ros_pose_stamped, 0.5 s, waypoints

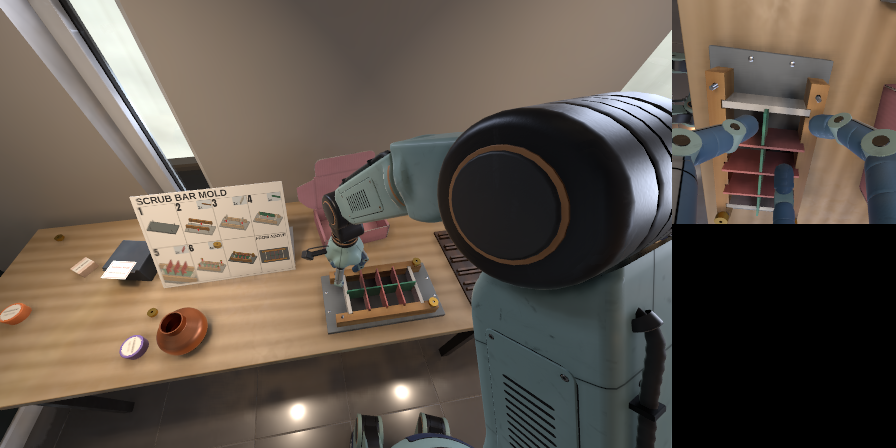R 385 248 147, 0 -1 -100, 99 -11 0, 49, tips 0 -33 147, 28 16 147, -28 16 147. Base. Head 8 50. Camera 48 221 746, 64 9 -77, 14 -99 0
pose: {position: {x: 0.3848, y: 0.2477, z: 0.1475}, orientation: {x: 0.745, y: 0.667, z: -0.003, w: 0.002}}
gripper: {position: 0.0488}
thumb: {thumb_x: 0.0000, thumb_y: -0.0328, thumb_z: 0.1466}
index: {index_x: 0.0280, index_y: 0.0159, index_z: 0.1467}
middle: {middle_x: -0.0279, middle_y: 0.0161, middle_z: 0.1466}
base: {forward: 0.0000, left: 0.0000, turn_left: 0.000}
head: {pan: 0.141, tilt: 0.871}

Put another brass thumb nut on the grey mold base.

pose: {position: {x: 0.3848, y: 0.2474, z: 0.1475}, orientation: {x: 0.745, y: 0.667, z: -0.003, w: 0.001}}
gripper: {position: 0.0489}
thumb: {thumb_x: 0.0000, thumb_y: -0.0329, thumb_z: 0.1465}
index: {index_x: 0.0286, index_y: 0.0158, index_z: 0.1467}
middle: {middle_x: -0.0278, middle_y: 0.0159, middle_z: 0.1465}
base: {forward: -0.0066, left: 0.0596, turn_left: 0.002}
